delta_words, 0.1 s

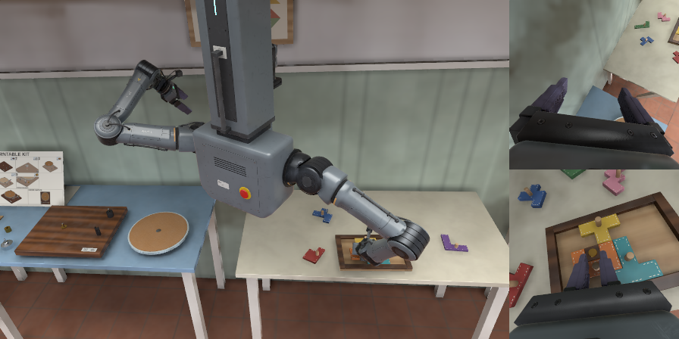R 392 1279 1266, 13 71 69, 98 0 -19, 23. L -355 733 1683, 51 77 39, 26 29 -92, 94. Base. Camera 1333, -3 55 83, 100 6 0

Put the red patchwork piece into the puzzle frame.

R left 11 up 22 away 1 ccw 1 open 19 B500500500
